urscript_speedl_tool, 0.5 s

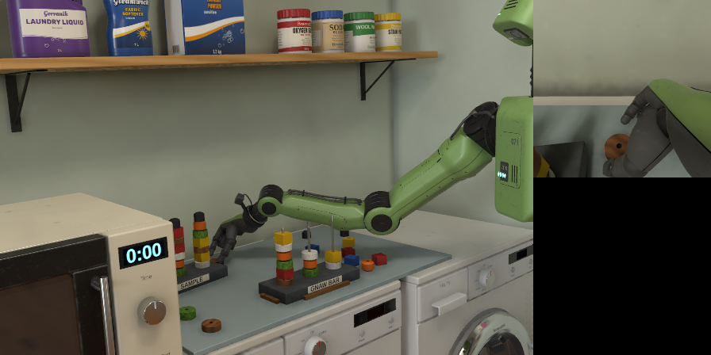R -159 468 1546, -51 83 -23, -42 0 91, 36, tips 15 12 125, 16 82 126, 6 43 73, -10 40 66. Base. Camera 508, -1 17 99, 100 5 0

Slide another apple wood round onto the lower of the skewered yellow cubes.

speedl(in_tool([-0.004, -0.002, 0.004, 0.00, 0.00, 0.00]), a=5)
rq_move(178)
set_thumb([0.000, 0.012, 0.000])
set_index([0.000, -0.008, 0.000])
set_middle([0.000, 0.000, 0.000])
set_ring([0.000, 0.000, 0.000])
set_base([0.000, 0.000, 0.000])
